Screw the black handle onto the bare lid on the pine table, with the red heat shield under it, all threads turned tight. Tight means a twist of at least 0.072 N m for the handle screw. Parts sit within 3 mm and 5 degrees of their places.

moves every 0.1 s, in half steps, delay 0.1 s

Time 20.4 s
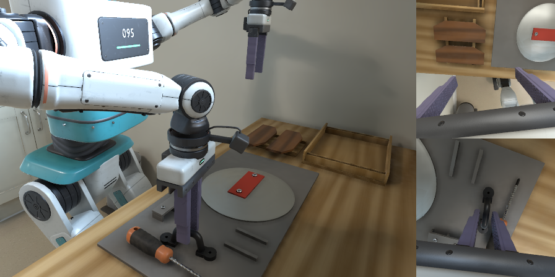C523 R493589355500600499459499409013e430506318 L539533473500600500464500407128e510478542

hold
R500496500
R500476500
R502454504500496500500
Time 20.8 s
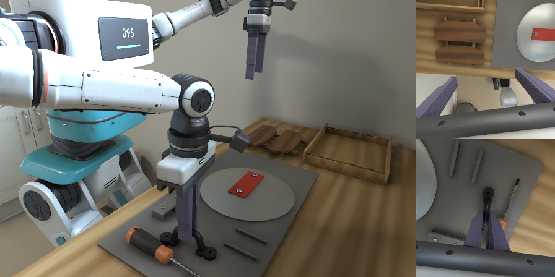C523 R493587355500600499459499409013e429505318 L539533473500600500464500407128e510478542

R513444519502484500500
R526446537500470500500
R541466558500454500500
R552486573500442500500e574486536
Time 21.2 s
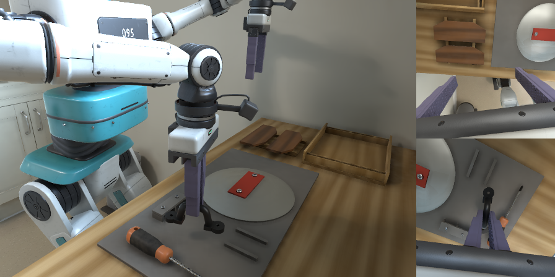C523 R498577362500600499480499402013e436501321 L539533473500600500464500407128e510478542

R554496579500438500500
R556496579500436500500
R556496579500436500500
R557496581502436498500
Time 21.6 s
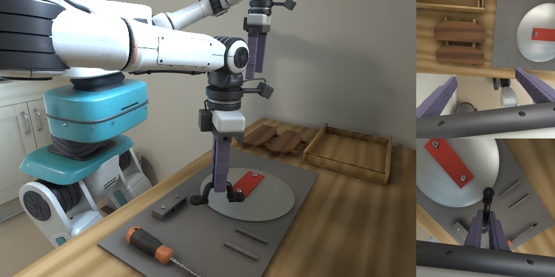C523 R511576380499600499529499404013e454500332 L539533473500600500464500407128e510478542

R554498579502436498500
R554498579500436498500
R554496577500438498500
R552500571500442498500
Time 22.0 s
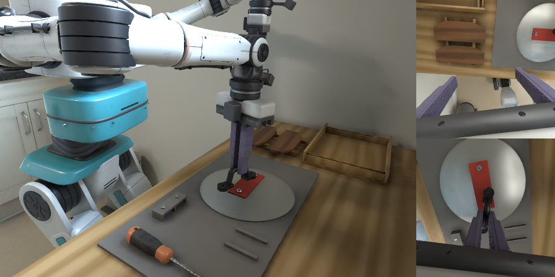C523 R523575397500600499570499429013e468502347 L539533473500600500464500407128e510478542

R537514550502458498500
R520524527502478498500
R507518510500492500500
R500506502500498500500
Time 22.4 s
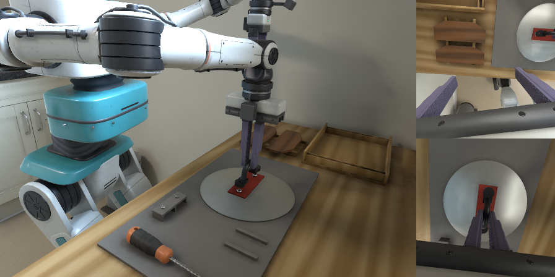C523 R529579405500600500584500445013e473504355 L539533473500600500464500407128e510478542

hold
R500500498
hold
hold
R500506500
